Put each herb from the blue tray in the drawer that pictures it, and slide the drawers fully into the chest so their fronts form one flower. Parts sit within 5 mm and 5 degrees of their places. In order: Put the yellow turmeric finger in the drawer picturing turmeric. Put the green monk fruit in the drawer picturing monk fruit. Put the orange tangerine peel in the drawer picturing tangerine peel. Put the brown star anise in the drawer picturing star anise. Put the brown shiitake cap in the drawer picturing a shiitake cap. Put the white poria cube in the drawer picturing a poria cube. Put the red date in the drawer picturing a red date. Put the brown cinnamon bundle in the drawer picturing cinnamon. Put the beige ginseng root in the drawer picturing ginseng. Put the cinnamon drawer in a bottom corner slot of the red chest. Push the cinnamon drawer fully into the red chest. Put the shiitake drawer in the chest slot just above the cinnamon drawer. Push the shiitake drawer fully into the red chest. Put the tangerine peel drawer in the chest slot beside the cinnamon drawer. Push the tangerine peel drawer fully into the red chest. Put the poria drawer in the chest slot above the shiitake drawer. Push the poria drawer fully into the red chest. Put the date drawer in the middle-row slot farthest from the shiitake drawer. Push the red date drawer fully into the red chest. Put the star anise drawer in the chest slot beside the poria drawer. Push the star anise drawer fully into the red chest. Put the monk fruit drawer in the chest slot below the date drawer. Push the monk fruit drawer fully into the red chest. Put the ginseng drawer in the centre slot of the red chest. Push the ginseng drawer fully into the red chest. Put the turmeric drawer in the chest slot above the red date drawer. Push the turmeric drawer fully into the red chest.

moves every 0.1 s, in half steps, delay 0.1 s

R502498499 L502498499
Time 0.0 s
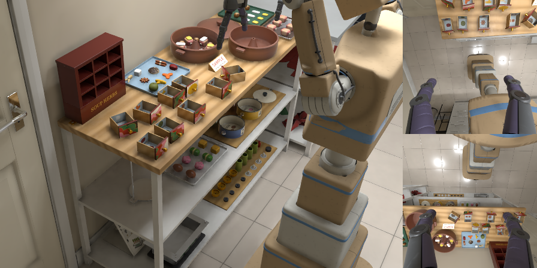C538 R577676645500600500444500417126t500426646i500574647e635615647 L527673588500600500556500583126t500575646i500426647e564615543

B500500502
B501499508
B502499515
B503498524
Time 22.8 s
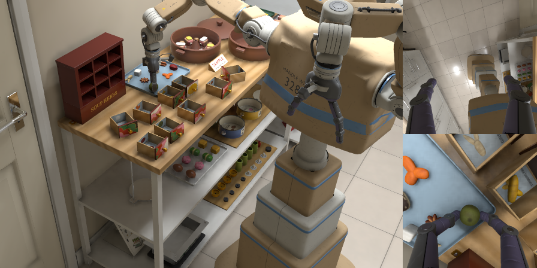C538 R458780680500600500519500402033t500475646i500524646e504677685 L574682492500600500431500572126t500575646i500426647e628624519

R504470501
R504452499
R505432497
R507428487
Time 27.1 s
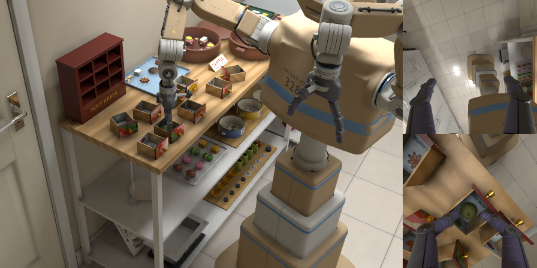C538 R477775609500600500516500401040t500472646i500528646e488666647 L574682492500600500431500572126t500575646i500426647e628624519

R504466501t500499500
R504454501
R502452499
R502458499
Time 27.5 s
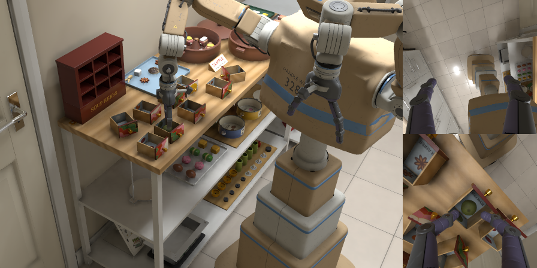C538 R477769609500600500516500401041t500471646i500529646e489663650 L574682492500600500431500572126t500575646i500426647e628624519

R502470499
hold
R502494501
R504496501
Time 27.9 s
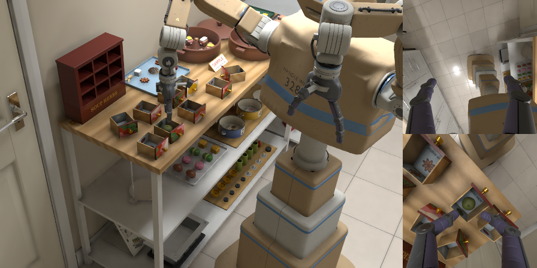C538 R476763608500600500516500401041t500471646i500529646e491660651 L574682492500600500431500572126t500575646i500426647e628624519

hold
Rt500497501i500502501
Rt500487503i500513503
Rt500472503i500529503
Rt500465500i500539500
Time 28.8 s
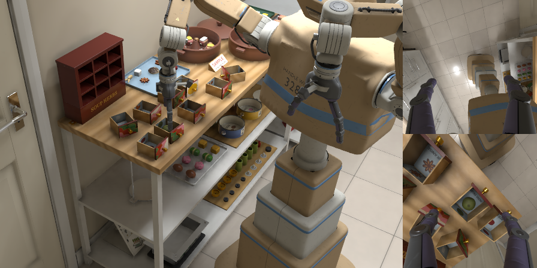C538 R477763608500600500516500401126t500429647i500572647e491660651 L574682492500600500431500572126t500575646i500426647e628624519

Rt500497499
Rt500503500i500497500
R503498513t500513500i500488500
R501498527500496500500t500513500
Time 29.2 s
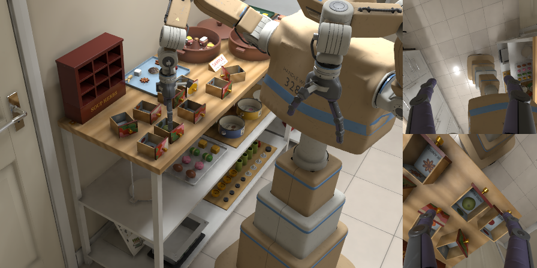C538 R477763609500600500516500401126t500427646i500571647e491660651 L574682492500600500431500572126t500575646i500426647e628624519

R498498553500494500500t500511500i500490500
R499500576500490500500t500507500i500490500
R500502597500488500500t500505500i500489500
R499502607500488500500t500505500i500490500
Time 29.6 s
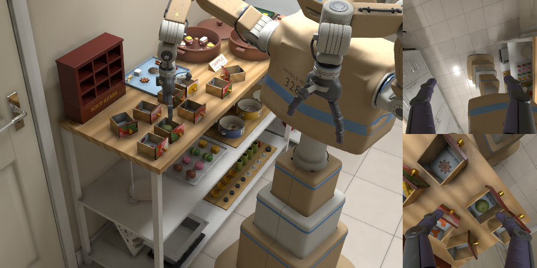C538 R476764621500600499521499402099t500441646i500557647e493663661 L574682492500600500431500572126t500575646i500426647e628624519

R498502611502486501500t500506500i500490500e541544595
R500504612502484501500t500507500i500489496e547512572
R501502614502486501500t500508499i500489492e553472549
R500500618504486501500t500508500i500488486
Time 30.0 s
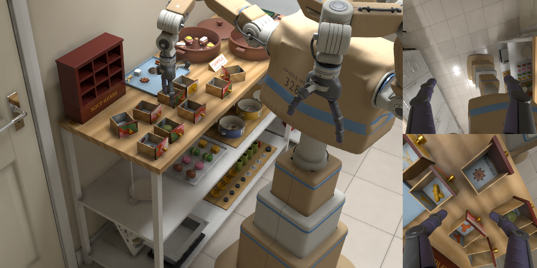C538 R475765643500600498531498405078t500449646i500543645e502670681 L574682492500600500431500572126t500575646i500426647e628624519

R500502620504486501500t500508497i500489487
R500504620502486501500t500508493i500489491
R499504622500486500500t500508490i500491496
R498502617502486501500t500511487i500497499
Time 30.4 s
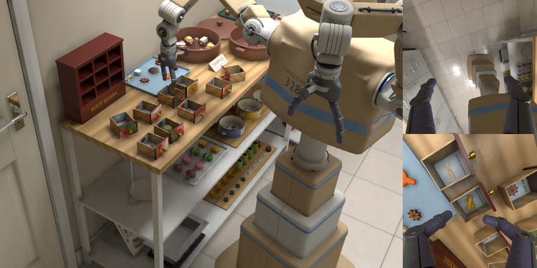C538 R474766667500600499541499409053t500460641i500529631e512661687 L574682492500600500431500572126t500575646i500426647e628624519

R499502615502484501500t500510491i500496500
R499502614502484501500t500508494
R499502614502486501500t500505498
R498504609502486501500t500505499
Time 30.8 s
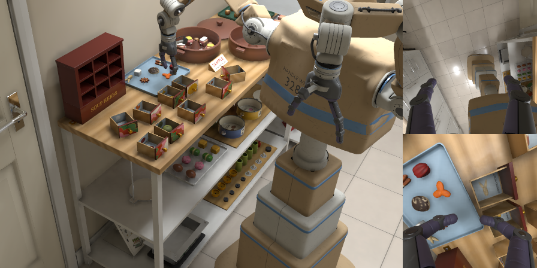C538 R474767691501600499550499414036t500471630i500524631e517659689 L574682492500600500431500572126t500575646i500426647e628624519

R500512595502488501500t500495504i500497499
R501520575502490501500t500502500i500500499
R501528544i500501500
R503530521
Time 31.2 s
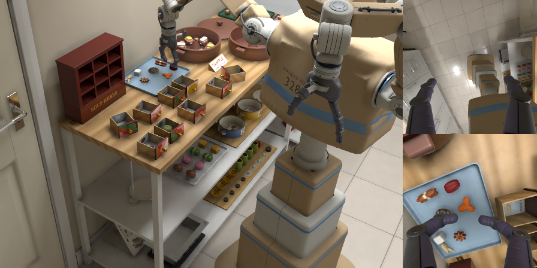C538 R473771709501600499557499418034t500472631i500523630e515664690 L574682492500600500431500572126t500575646i500426647e628624519

R503522505
R504510499t500501500
hold
hold
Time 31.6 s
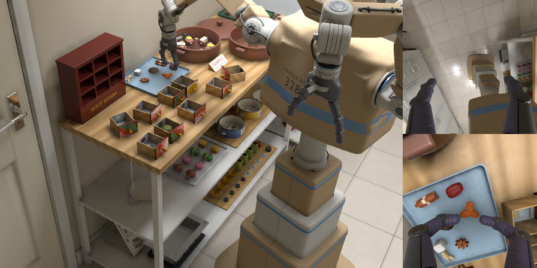C538 R473775710501600500557499418032t500475630i500524630e514667691 L574682492500600500431500572126t500575646i500426647e628624519

R502508501499498502500t500502500i500498500
R502522501t500501499i500497499
R502536499t500503499i500494498
R502544499t500501500i500499500
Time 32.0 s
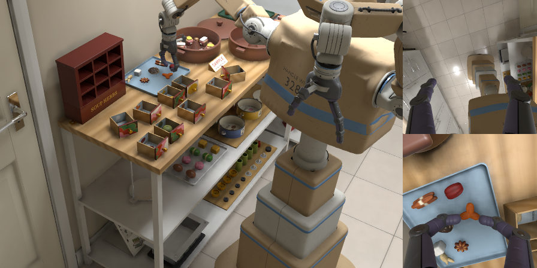C538 R473779710500600499558499418029t500477630i500522630e513669691 L574682492500600500431500572126t500575646i500426647e628624519

R502540499t500502499i500496499
R504528499t500500501i500502501
R504512499501500502500
Rt500499501i500502501
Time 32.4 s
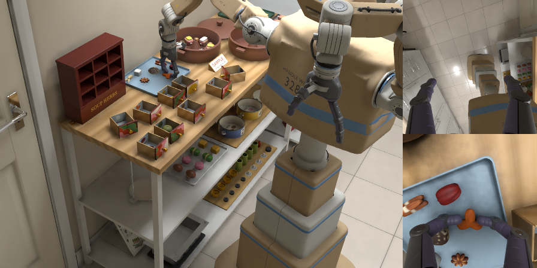C538 R473786710500600499558499418025t500478630i500520630e511675691 L574682492500600500431500572126t500575646i500426647e628624519

hold
R502498499
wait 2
Rt500506500i500495500
hold
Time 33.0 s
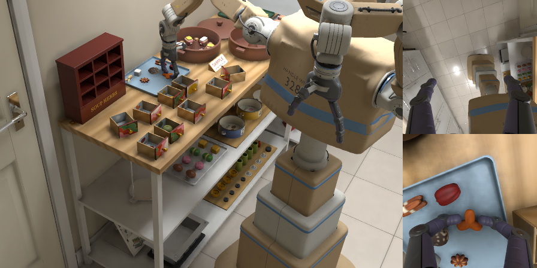C538 R473786710499600500558500418027t500478630i500521630e511675692 L574682492500600500431500572126t500575646i500426647e628624519

hold
Rt500503500i500495500
hold
Rt500502500i500498500
Rt500499499
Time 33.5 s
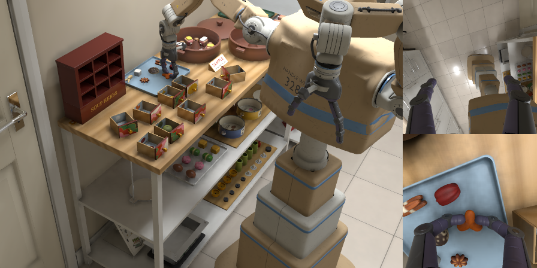C538 R473786710499600500558500418015t500484630i500515630e511675692 L574682492500600500431500572126t500575646i500426647e628624519

Rt500501498i500496497
Rt500503497i500493496
hold
R504494501t500504499i500493498
R504490501t500504499
R502482501t500504499
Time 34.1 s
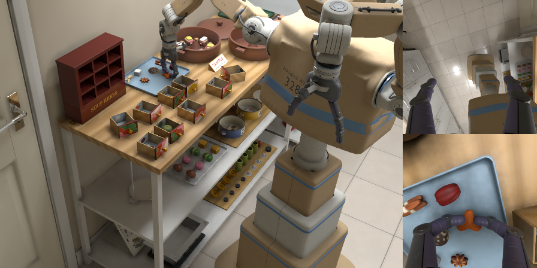C538 R473786710499600500558500418012t500484629i500513629e511675692 L574682492500600500431500572126t500575646i500426647e628624519

R502470499t500505498i500494498
R502450499
R503430497
R501428488500498500500t500505498i500492497
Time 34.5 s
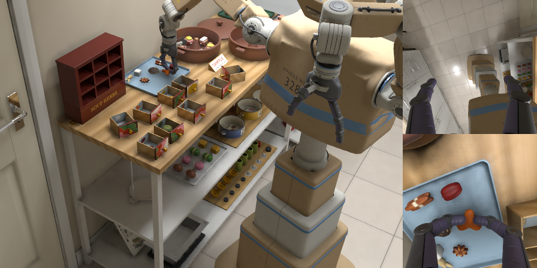C538 R473779710499600500558501418011t500485629i500513630e513671691 L574682492500600500431500572126t500575646i500426647e628624519

R496440468500494500500
R488460441498488499500
R482482417499484498500
R479494399501480498500
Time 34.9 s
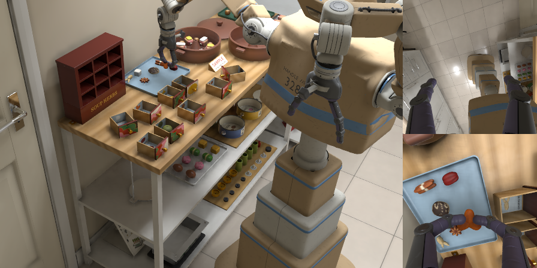C538 R471769702499600500562500422011t500485630i500513631e515662689 L574682492500600500431500572126t500575646i500426647e628624519

R475498390500478500500
R474496386499478502500
R474496384498478499500
R476496384498478499500
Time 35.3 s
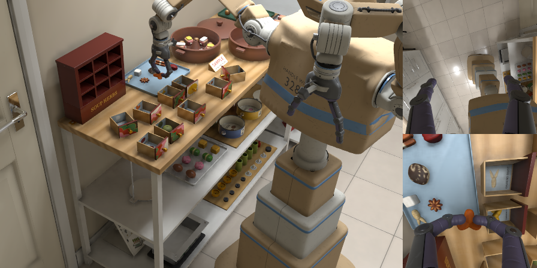C538 R465769679499600501573501432011t500485630i500512631e510662685 L574682492500600500431500572126t500575646i500426647e628624519

R474496384498478499500
R473496383499478502500
R472496385499478502500
R475496390498480501500
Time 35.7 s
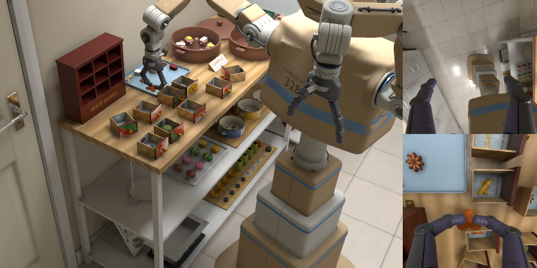C538 R459769656500600501583501444011t500485630i500512631e502667679 L574682492500600500431500572126t500575646i500426647e628624519

R478498401498482501500
R487506424498486499500
R492512450498490499500
R496512476
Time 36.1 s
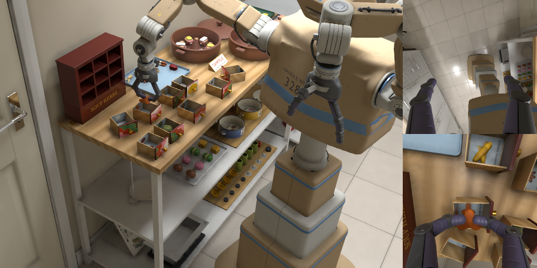C538 R455770638500600501589500454011t500485630i500512631e493668666 L574682492500600500431500572126t500575646i500426647e628624519

R500504492
hold
hold
hold
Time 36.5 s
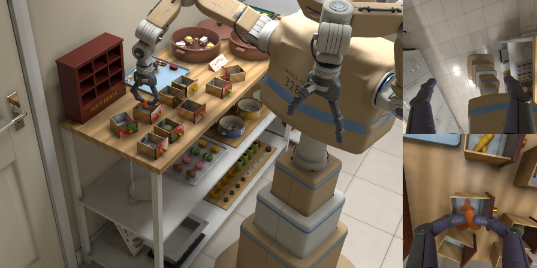C538 R454772636500600500589500455011t500485630i500512631e491668663 L574682492500600500431500572126t500575646i500426647e628624519

R502506501
R501514502
R501516502
R504512501
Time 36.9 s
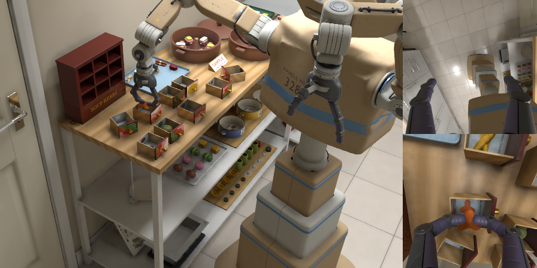C538 R454774636500600500589500455011t500485630i500512631e491669662 L574682492500600500431500572126t500575646i500426647e628624519

R504506499499500502500
hold
hold
hold
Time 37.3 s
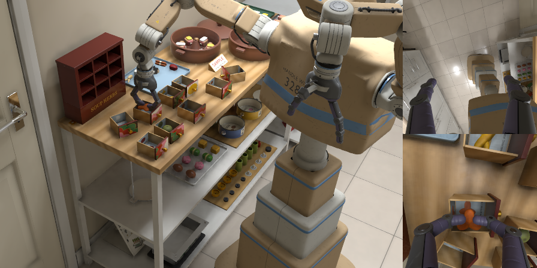C538 R454776636499600500589500455011t500485630i500512631e490671662 L574682492500600500431500572126t500575646i500426647e628624519

hold
Rt500503499i500496498
Rt500501500i500499500
Rt500498500i500502500
Rt500496500i500504500
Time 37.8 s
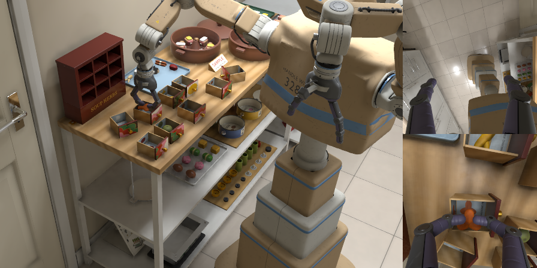C538 R454776636499600500589500455011t500485631i500513631e491671662 L574682492500600500431500572126t500575646i500426647e628624519

Rt500495500i500504500
Rt500498500
Ri500502500
hold
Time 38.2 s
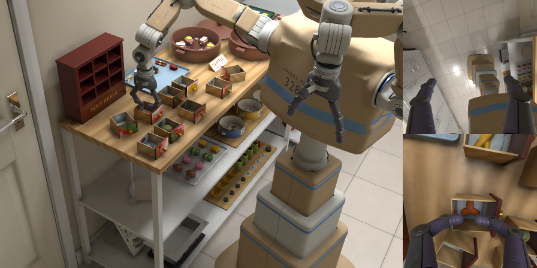C538 R454776636499600500589500455019t500481630i500516631e491671662 L574682492500600500431500572126t500575646i500426647e628624519

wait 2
R504490501
R503476503i500501500
R501464511500496500500
R500460525500488500500i500501500
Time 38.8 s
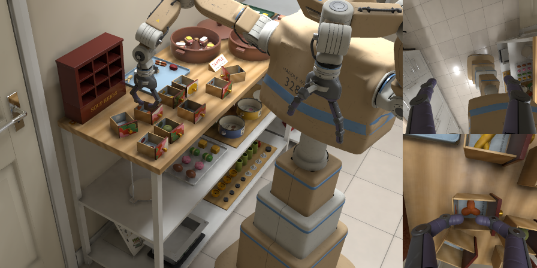C538 R454774636499600500589501455019t500481630i500517631e491670663 L574682492500600500431500572126t500575646i500426647e628624519

R499466545500480500500
R496480569500470500500
R493492589500462500500
R490496601502456501500e516496525
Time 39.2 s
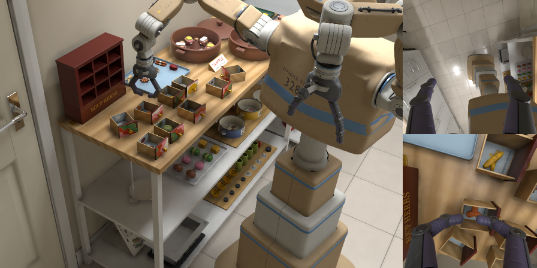C538 R453768645499600499595500467020t500481630i500518631e495667669 L574682492500600500431500572126t500575646i500426647e628624519

R491496607502452501500
R490494609502450501500
R490496609502452501500
R490498609502452501500
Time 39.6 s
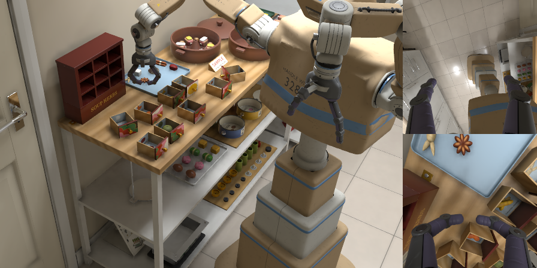C538 R451768666500600499600500500020t500481630i500518631e499667674 L574682492500600500431500572126t500575646i500426647e628624519

R491498605502454501500
R493498599502456501500
R493502583502462501500
R496516563501470502500
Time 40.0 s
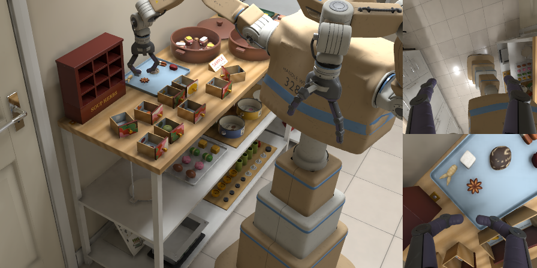C538 R448768688500600499595500532020t500481630i500518631e498669676 L574682492500600500431500572126t500575646i500426647e628624519

R500526541501480502500
R502530523
R502522507
hold
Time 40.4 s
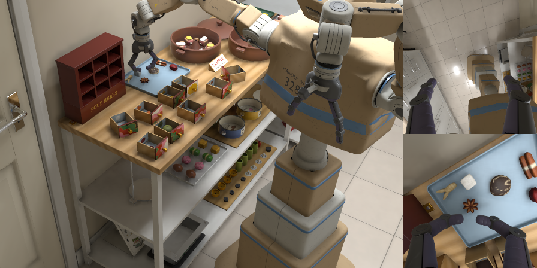C538 R447773698500600500589500546020t500481630i500518631e497675676 L574682492500600500431500572126t500575646i500426647e628624519

R504498499
hold
hold
hold
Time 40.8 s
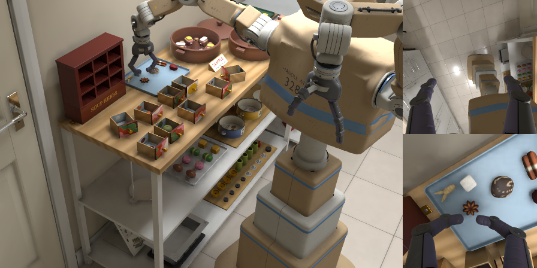C538 R447775698500600500589500546020t500481630i500518631e497677677 L574682492500600500431500572126t500575646i500426647e628624519

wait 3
R507506498500498500500t500489500i500512500
R507518498t500487501
R506526500
R506528502i500505500
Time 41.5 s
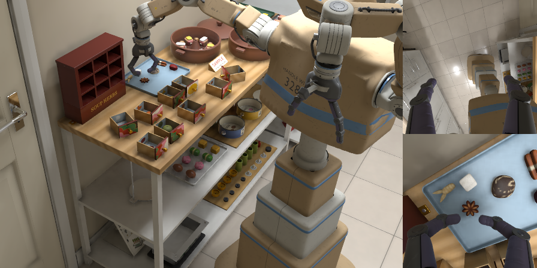C538 R447777697500600500588500547036t500473631i500526631e496678677 L574682492500600500431500572126t500575646i500426647e628624519

R506528500500500500500t500499500
R504526499t500500499
R504522499t500501499
R504518499
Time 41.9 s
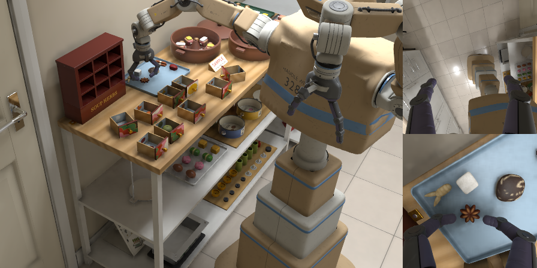C538 R447784698500600500588500547045t500468631i500530631e495683676 L574682492500600500431500572126t500575646i500426647e628624519

R506510500
hold
hold
hold
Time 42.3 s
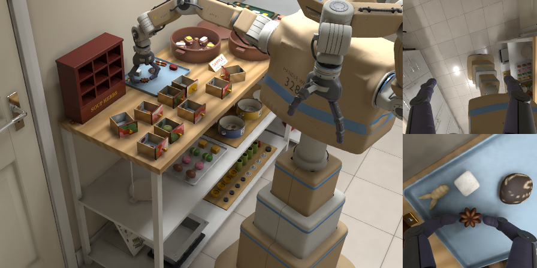C538 R447786698500600500588500547045t500469630i500530630e495685676 L574682492500600500431500572126t500575646i500426647e628624519

Rt500513500i500490500
Ri500488500
Ri500489500
Rt500497499i500499499
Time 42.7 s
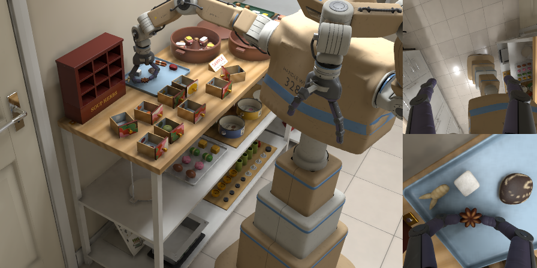C538 R447786698500600500588500547033t500476630i500526631e495685676 L574682492500600500431500572126t500575646i500426647e628624519

Rt500499498i500496498
hold
R504494499t500503499i500495499
R504490499
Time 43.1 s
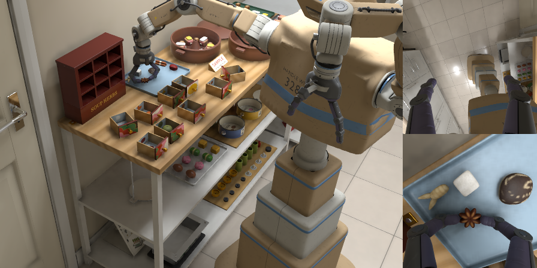C538 R447787698500600500588500547034t500475629i500525630e495685676 L574682492500600500431500572126t500575646i500426647e628624519

R504480499
R504468499
R505452497t500504499i500495498
R507432496i500494498
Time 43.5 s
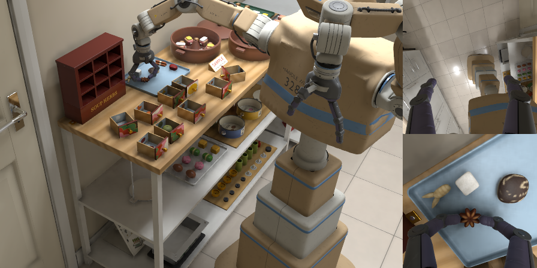C538 R447784698500600500588500547032t500476629i500524630e495683676 L574682492500600500431500572126t500575646i500426647e628624519

R513424489t500505499i500493498
R527434476500502500500i500492497
R544456458t500506498
R559478439501504498500
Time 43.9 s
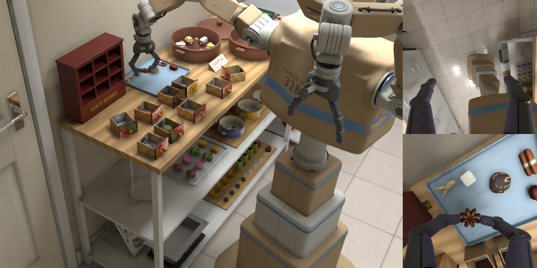C538 R449771695500600500589500546031t500476630i500524630e499671677 L574682492500600500431500572126t500575646i500426647e628624519

R572490422501506498500
R578496413500506500500
R583498410498506499500
R583498410499506498500
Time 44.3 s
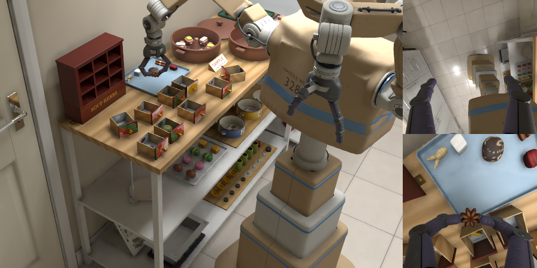C538 R462769681499600501590500543031t500477630i500524630e506660680 L574682492500600500431500572126t500575646i500426647e628624519

R581498412499506498500
R582498408499506498500
R582496408498506499500
R581496410498506499500
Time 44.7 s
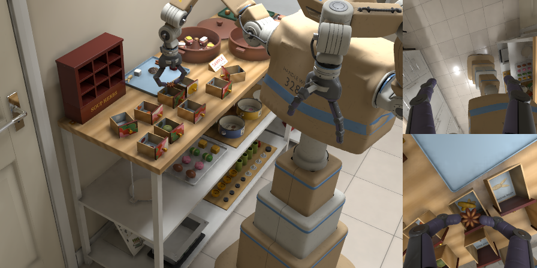C538 R478769662500600500592500539031t500477630i500524630e510656680 L574682492500600500431500572126t500575646i500426647e628624519

R578498415498506499500
R569502425
R555506440501504498500
R537514460
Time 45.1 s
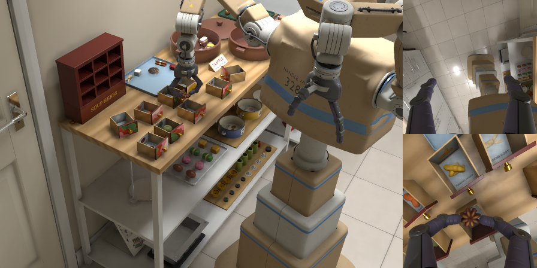C538 R493769645499600500593501536031t500477630i500524630e507657678 L574682492500600500431500572126t500575646i500426647e628624519

R520514478
R508508492
R504500499498500499500e499498498
hold
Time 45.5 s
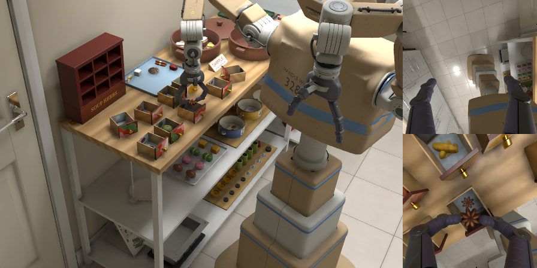C538 R498772639500600501594500534031t500477630i500524630e502662676 L574682492500600500431500572126t500575646i500426647e628624519

hold
hold
hold
hold
R501498502
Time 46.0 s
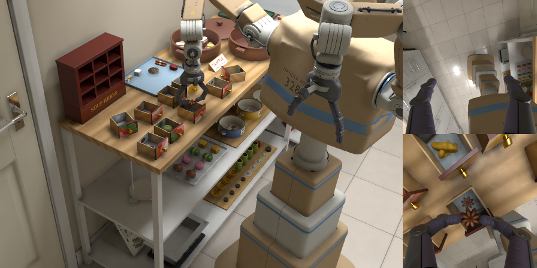C538 R498772639500600500594500534031t500477630i500524630e503661676 L574682492500600500431500572126t500575646i500426647e628624519

hold
hold
hold
R500506500
R500516500499502502500
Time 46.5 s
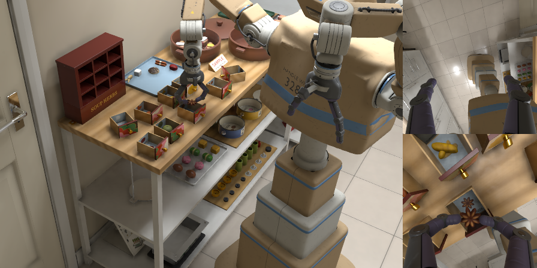C538 R498772640500600500594500534031t500477630i500524630e503661676 L574682492500600500431500572126t500575646i500426647e628624519

R500522500
R501520498
R502512501
hold
